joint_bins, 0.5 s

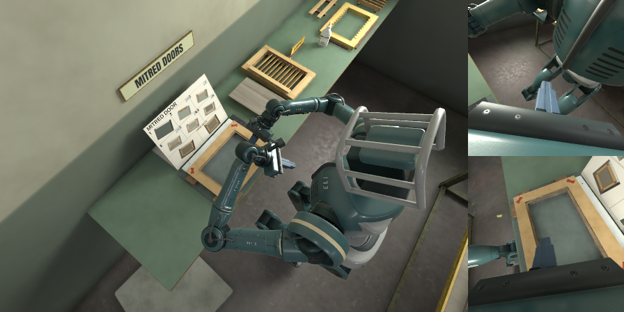R joints 55 34 -56 105 -98 68 -25, 456 -9 104, 8 68 -73, 99 -12 1, 0. L joints 65 32 -51 119 -52 88 -49, 246 21 251, -61 -54 -58, -66 75 0, 0. Torso joints 277. Base. Camera 170 467 1131, 27 -35 -90, -78 -63 1

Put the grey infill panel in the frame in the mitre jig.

128 128 128 129 128 128 129 0 128 128 128 128 128 128 128 0 128 177 78 110
